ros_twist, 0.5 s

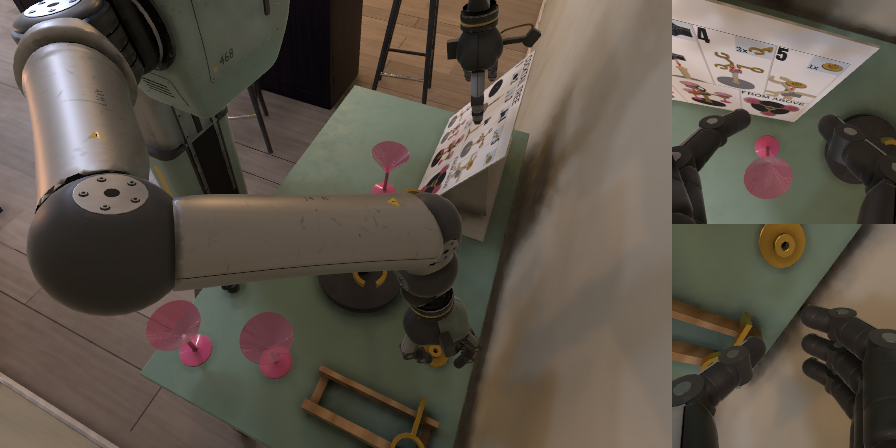R 629 -225 138, 31 0 -95, 72 66 24, 26, tips 0 -23 145, 23 21 146, 0 21 147, -23 21 147. L 519 201 303, 30 -2 -95, 21 -97 9, 50, tips 0 35 145, 23 -99 132, 0 -33 146, -23 -102 129. Base. Camera 570 -487 761, -28 53 -80, 88 48 1

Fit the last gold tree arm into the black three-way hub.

right_twist: {linear: {x: 0.026, y: -0.129, z: -0.093}, angular: {x: 0.17, y: 0.52, z: -1.08}}
right_gripper: {position: 0.026}
right_thumb: {thumb_x: 0.000, thumb_y: 0.000, thumb_z: 0.000}
right_index: {index_x: 0.000, index_y: 0.000, index_z: 0.000}
right_middle: {middle_x: 0.000, middle_y: 0.000, middle_z: 0.000}
right_ring: {ring_x: 0.000, ring_y: 0.000, ring_z: 0.000}
left_twist: {linear: {x: 0.000, y: -0.001, z: 0.000}, angular: {x: 0.00, y: 0.00, z: 0.00}}
left_gripper: {position: 0.050}
left_thumb: {thumb_x: 0.000, thumb_y: 0.000, thumb_z: 0.000}
left_index: {index_x: 0.000, index_y: 0.000, index_z: 0.000}
left_middle: {middle_x: 0.000, middle_y: 0.000, middle_z: 0.000}
left_ring: {ring_x: 0.000, ring_y: 0.000, ring_z: 0.000}
cmd_vel: {linear: {x: 0.000, y: 0.000}, angular: {z: 0.000}}
